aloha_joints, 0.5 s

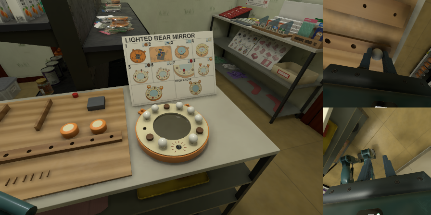R joints 124 80 -109 131 -76 98 54, 316 -316 157, 0 0 -100, -6 -100 0, 30. L joints 102 118 -101 86 -95 89 0, 174 686 44, 1 0 -100, -52 86 0, 28. Torso joints 311. Base. Head 17 39. Camera 111 25 450, 74 23 -63, 30 -96 0
[1.781, 2.054, -1.757, 1.496, -1.663, 1.560, -0.007, 0.26, 2.172, 1.398, -1.904, 2.278, -1.325, 1.708, 0.944, 0.27, 0.311, 0.000, 0.000, 0.000, 0.301, 0.682]

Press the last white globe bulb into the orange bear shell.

[1.775, 2.048, -1.643, 1.573, -1.660, 1.676, 0.074, 0.00, 2.175, 1.396, -1.901, 2.276, -1.320, 1.711, 0.945, 0.27, 0.309, 0.000, 0.000, 0.000, 0.299, 0.682]
